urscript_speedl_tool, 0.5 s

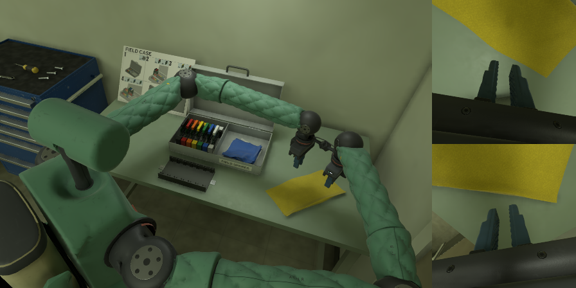R 460 863 728, 0 100 4, 70 -3 71, 16. L 360 864 826, 4 100 -1, -70 3 -71, 17. Base. Camera 1835, 2 68 73, 100 -3 0

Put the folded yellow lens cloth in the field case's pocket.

speedl(in_tool([0.026, -0.027, 0.021, 0.03, 0.01, 0.51]), a=5) # right
rq_move(218) # right
speedl(in_tool([0.023, -0.033, 0.024, -0.06, 0.02, 0.52]), a=5) # left
rq_move(216) # left
set_base([0.000, 0.000, 0.000])
